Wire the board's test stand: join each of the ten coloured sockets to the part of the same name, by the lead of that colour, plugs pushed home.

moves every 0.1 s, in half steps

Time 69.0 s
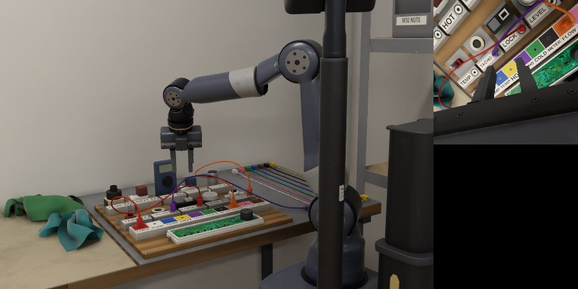C512 R473596598498597526600500507034e550518550

R595480518469464494500
R599490520470462493500
R600496521475460492500
R603498521477458489500
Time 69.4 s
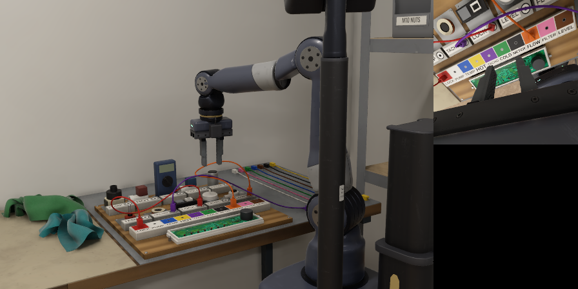C512 R496593603499600501593500538034e560516549

R608500523480456489500
R605502523482456487500
R605502523483454486500
R609504524484454484500
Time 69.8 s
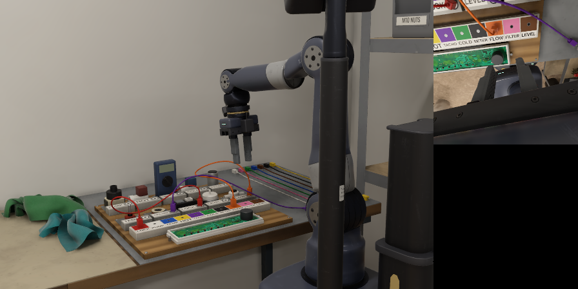C512 R519593608509599488575501566034e564515548

R609506524486454483500
R606510524486456480500
R603516524486456475500
R600526524486458472500
